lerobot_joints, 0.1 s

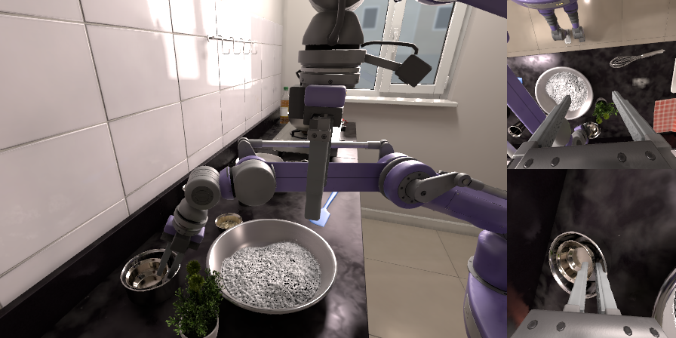R joints -23 62 80 -4 57 -89, 723 148 42, 40 17 -90, -83 -35 -44, 13. L joints 4 2 61 1 82 -4, 400 201 332, 0 0 -100, 0 100 0, 80. Torso joints 282. Camera 380 518 499, 30 -87 -40, -95 -32 -1
{"right_j1.pos": -23.4, "right_j2.pos": 62.2, "right_j3.pos": 80.0, "right_j4.pos": -3.9, "right_j5.pos": 56.8, "right_j6.pos": -88.7, "right_grip.pos": 17, "left_j1.pos": 3.6, "left_j2.pos": 1.7, "left_j3.pos": 61.5, "left_j4.pos": 0.5, "left_j5.pos": 82.0, "left_j6.pos": -3.6, "left_grip.pos": 100, "t1.pos": 282.1}

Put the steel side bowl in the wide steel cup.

{"right_j1.pos": -23.5, "right_j2.pos": 61.5, "right_j3.pos": 80.3, "right_j4.pos": -3.9, "right_j5.pos": 56.8, "right_j6.pos": -88.7, "right_grip.pos": 23, "left_j1.pos": 3.6, "left_j2.pos": 1.7, "left_j3.pos": 61.4, "left_j4.pos": 0.5, "left_j5.pos": 82.0, "left_j6.pos": -3.6, "left_grip.pos": 100, "t1.pos": 282.1}
